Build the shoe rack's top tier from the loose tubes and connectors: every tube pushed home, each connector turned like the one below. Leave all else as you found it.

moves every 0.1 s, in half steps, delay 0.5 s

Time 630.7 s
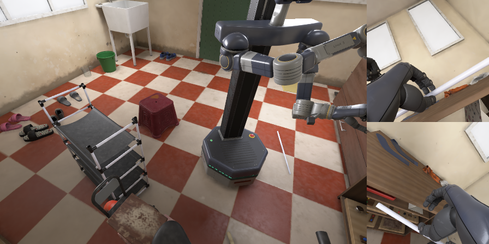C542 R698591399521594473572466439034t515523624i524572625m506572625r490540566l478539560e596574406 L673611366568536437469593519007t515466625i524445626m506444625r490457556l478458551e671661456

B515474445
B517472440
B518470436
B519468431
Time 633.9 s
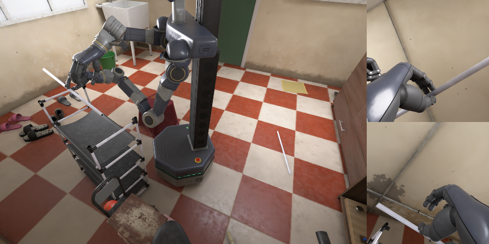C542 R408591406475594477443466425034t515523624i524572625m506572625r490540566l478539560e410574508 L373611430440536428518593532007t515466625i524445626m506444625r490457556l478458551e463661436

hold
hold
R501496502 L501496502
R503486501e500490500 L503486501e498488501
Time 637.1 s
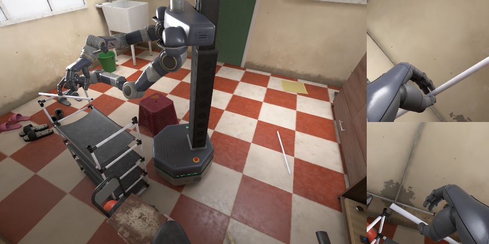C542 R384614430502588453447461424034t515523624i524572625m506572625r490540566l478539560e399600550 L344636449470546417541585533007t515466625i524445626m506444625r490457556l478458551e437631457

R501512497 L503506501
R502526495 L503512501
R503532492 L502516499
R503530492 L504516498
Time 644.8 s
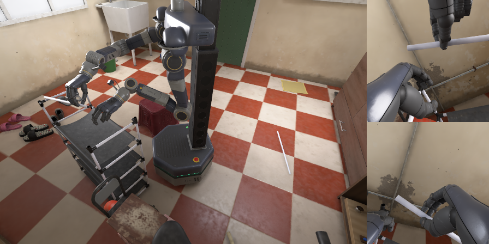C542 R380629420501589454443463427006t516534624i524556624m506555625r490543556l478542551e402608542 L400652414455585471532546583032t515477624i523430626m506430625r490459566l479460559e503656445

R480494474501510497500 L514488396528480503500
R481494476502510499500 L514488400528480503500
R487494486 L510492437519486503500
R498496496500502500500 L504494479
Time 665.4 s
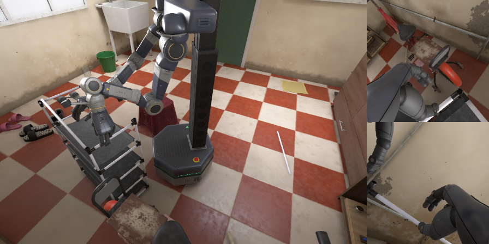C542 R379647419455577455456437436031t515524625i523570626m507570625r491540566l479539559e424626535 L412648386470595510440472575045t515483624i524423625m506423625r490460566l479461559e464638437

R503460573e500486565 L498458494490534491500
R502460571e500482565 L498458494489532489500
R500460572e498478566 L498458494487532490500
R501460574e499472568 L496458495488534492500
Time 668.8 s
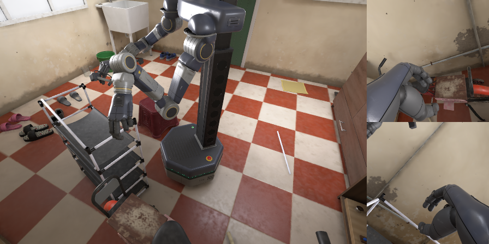C542 R407619452463577448467437430031t515524625i523570626m507570625r491540566l479539559e435613574 L452619367500600497501503600045t515483624i524423625m506423625r490460566l479461559e488632420

B436515569
B434515572
B432515574
B430516575
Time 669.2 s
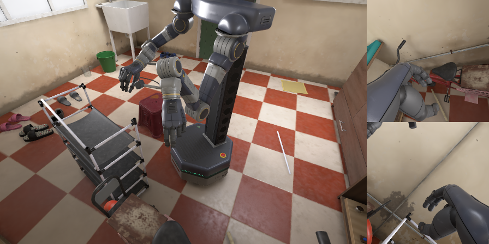C542 R440619436472577443479437425031t515524625i523570626m507570625r491540566l479539559e446613561 L498619360501600497484503599045t515483624i524423625m506423625r490460566l479461559e525632419

B429517576
B428517576
B428516577
B428516577
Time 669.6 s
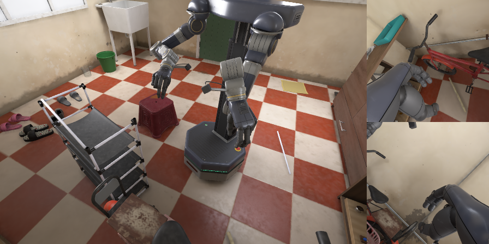C542 R484619425485577438495437422031t515524625i523570626m507570625r491540566l479539559e464613548 L557619362501600497464503593045t515483624i524423625m506423625r490460566l479461559e570632425

B429516576
B430516575
B431516574
B433516572
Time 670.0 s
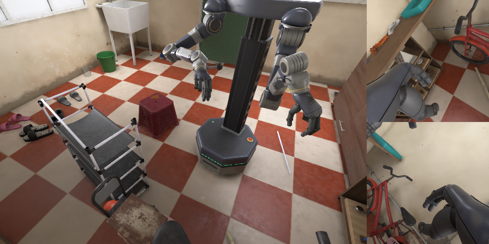C542 R534619423499577437513437423031t515524625i523570626m507570625r491540566l479539559e486613538 L619619379502600498443503582045t515483624i524423625m506423625r490460566l479461559e618632444

B435515570
B438514567
B441514564
B444514561
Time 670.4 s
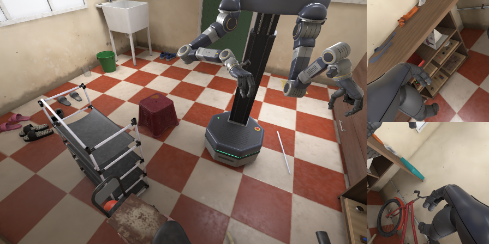C542 R583619433514577438531437429031t515524625i523570626m507570625r491540566l479539559e509613534 L676619410502600498426503567045t515483624i524423625m506423625r490460566l479461559e660632473

B447513557
B451512553
B455511548
B459511544
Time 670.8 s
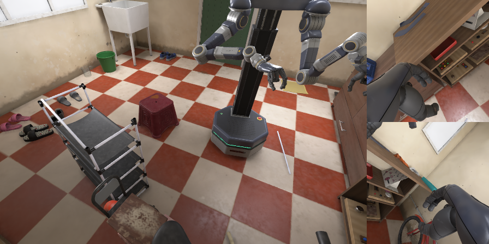C542 R625619452527577442545437437031t515524625i523570626m507570625r491540566l479539559e531613535 L721619450503600499413503550045t515483624i524423625m506423625r490460566l479461559e691632507

B464510539
B469508534
B474507529
B479506523
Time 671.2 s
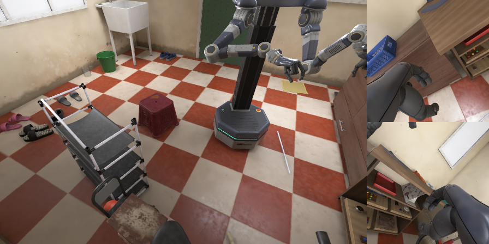C542 R656619475536577448556437446031t515524625i523570626m507570625r491540566l479539559e549613539 L751619489503600499406503533045t515483624i524423625m506423625r490460566l479461559e711632540

B484505518
B489503512
B494502506
hold
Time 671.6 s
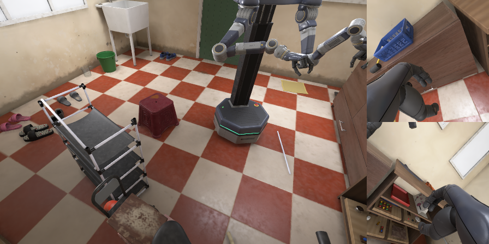C542 R674619493543577453562437453031t515524625i523570626m507570625r491540566l479539559e560613544 L767619519503600499402503522045t515483624i524423625m506423625r490460566l479461559e722632565

hold
hold
hold
hold
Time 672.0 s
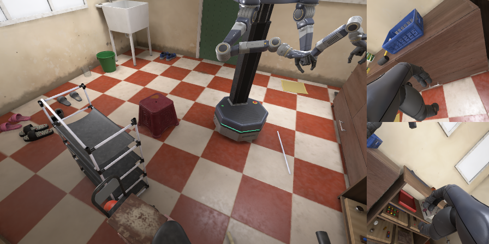C542 R682619502545577455565437457031t515524625i523570626m507570625r491540566l479539559e566613547 L773619533503600500401503516045t515483624i524423625m506423625r490460566l479461559e725632577

hold
hold
hold
hold
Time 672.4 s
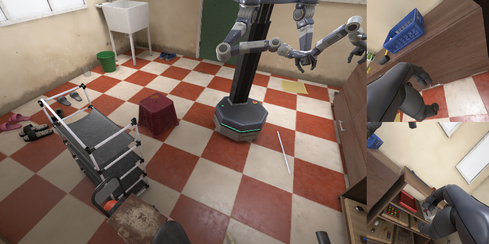C542 R682619502545577456565437457031t515524625i523570626m507570625r491540566l479539559e566613547 L773619533503600500401503516045t515483624i524423625m506423625r490460566l479461559e726632577

R499504503 L499504503
R499512503e500512500 L499512503e500512500
R499520503e501520497 L499518503e501522497
R500524500e500526496 L500524500e502526495
R500528500e501530497 L500530500e501532497
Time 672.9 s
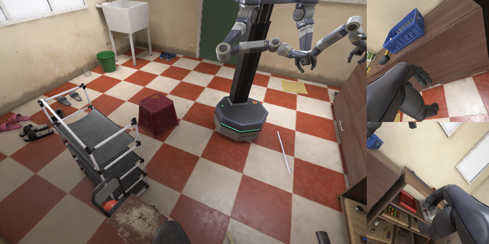C542 R682619503546577456565437457031t515524625i523570626m507570625r491540566l479539559e566613547 L773619534503600500401503516045t515483624i524423625m506423625r490460566l479461559e726632577

R499536503e499536498 L499536503e500538500
R499542503e500542500 L499540503e498542501
R499546503e502546504 L499546503e497544503
R498550501e502548506 L499550503e496546506
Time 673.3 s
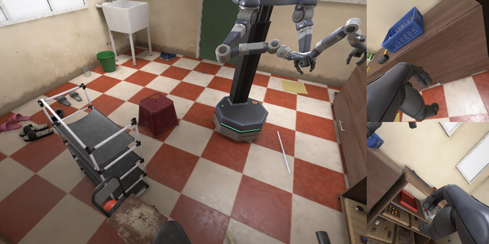C542 R682622503545577456565437457031t515524625i523570626m507570625r491540566l479539559e566616548 L773621534503600500401503516045t515483624i524423625m506423625r490460566l479461559e725634578

R500546500e501544502 L501546502e497544503
R501540502e501540497 L500540500e500540500
R499536503e501538497 L498538501e502540499
R499540503e500542500 L499540503e500542500
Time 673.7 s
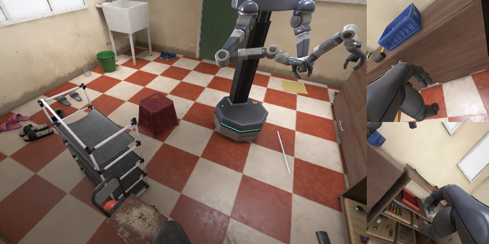C542 R682631503546577456565437457031t515524625i523570626m507570625r491540566l479539559e566624548 L773631534503600500401503516045t515483624i524423625m506423625r490460566l479461559e725642578

R499542503e500542500 L501542502e500542500
R499540503e501540497 L501538502e501540497
R501538502e501540497 L499538503e501540497
R501540502e502542499 L499542503e500542500
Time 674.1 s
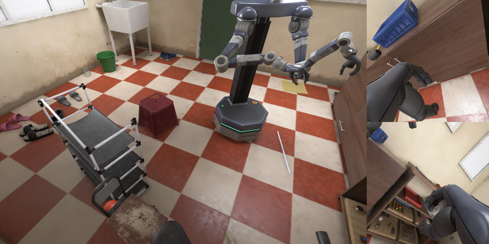C542 R682641503546577456565437457031t515524625i523570626m507570625r491540566l479539559e566634548 L773641534503600500401503516045t515483624i524423625m506423625r490460566l479461559e725652579

R498540501e499540498 L498540501e500542500
R498542501e500540500 L500540500e500542500
R499540503e500540500 L501540502e500540500
R501538502e501540497 L499540503e500540500
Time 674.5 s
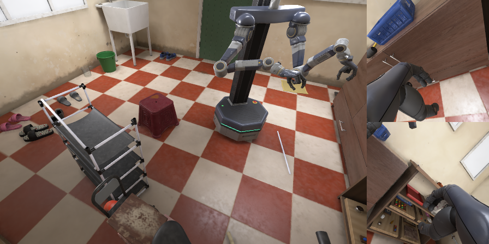C542 R682650503545577456565437457031t515524625i523570626m507570625r491540566l479539559e566643548 L773650534503600500401503516045t515483624i524423625m506423625r490460566l479461559e725661579

R501538502e501538497 L499538503e501540497
R498542501e500540500 L498540501e500542500
R498542501e500542500 L500540500e500540500
R501538502e502540499 L501538502e499540498
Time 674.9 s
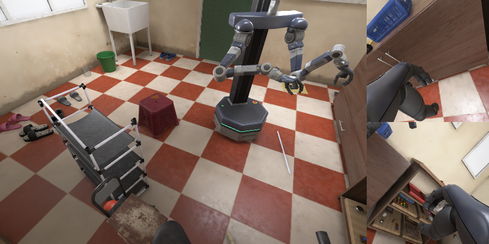C542 R682659503546577456565437457031t515524625i523570626m507570625r491540566l479539559e566652548 L773659534503600500401503516045t515483624i524423625m506423625r490460566l479461559e725670579

R501536502e501538497 L501538502e499540498
R499538503e499538498 L498538501e499540498
R498542501e500542500 L498540501e500542500
R500540500e500542500 L499540503e502542499
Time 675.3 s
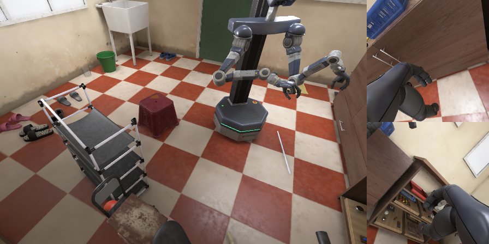C542 R682667503546577456565437457031t515524625i523570626m507570625r491540566l479539559e566661548 L773667534503600500401503516045t515483624i524423625m506423625r490460566l479461559e725679579

R501540502e502542499 L501542502e500542500
R499538503e499540498 L501540502e500540500
R499540503e500540500 L498540501e500540500
R498542501e500540500 L498540501e500540500
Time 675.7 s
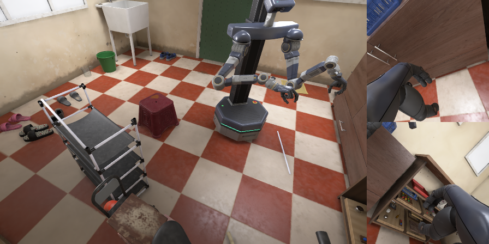C542 R682677503546577456565437457031t515524625i523570626m507570625r491540566l479539559e566670548 L773677534503600500401503516045t515483624i524423625m506423625r490460566l479461559e725688579

R500540500e501540497 L501538502e499540498
R500540500e502540499 L501540502e500542500
R501540502e500540500 L498540501e500540500
R499538503e500540500 L498538501e500540500
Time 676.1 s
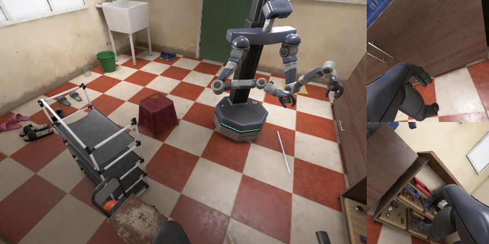C542 R682686503546577456565437457031t515524625i523570626m507570625r491540566l479539559e566680548 L773686534503600500401503516045t515483624i524423625m506423625r490460566l479461559e725697579

R499536503e499538498 L501536502e501538497
R500538500e499538498 L501538502e501540497
R500540500e501540497 L501540502e500542500
R500542500e500542500 L498542501e498542501
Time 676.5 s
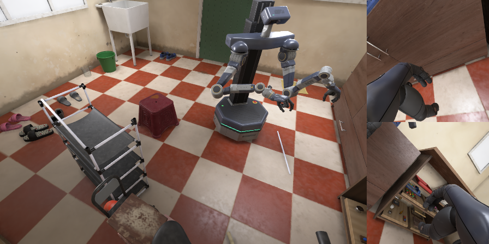C542 R682696503545577456565437457031t515524625i523570626m507570625r491540566l479539559e566688548 L773695534503600500401503516045t515483624i524423625m506423625r490460566l479461559e725706579

R499538503e500540500 L498540501e500540500
R499538503e500540500 L500538500e502540499
R500536500e501538497 L501534502e503538497
R500532500e499534494 L499530503e502536495
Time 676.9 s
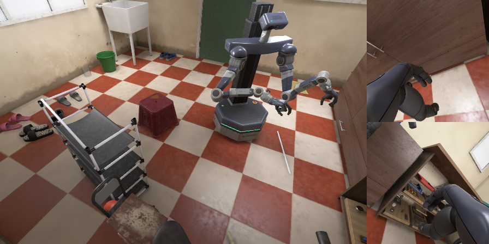C542 R682704503546577456565437457031t515524625i523570626m507570625r490540566l479539559e566697548 L773704534503600500401503516045t515483624i524423625m506423625r490460566l479461559e725715578

R499524503e499528492 L499524503e503530492
R499516503e500520496 L500518500e502522495
R500512500e501512497 L500512500e500512500
hold
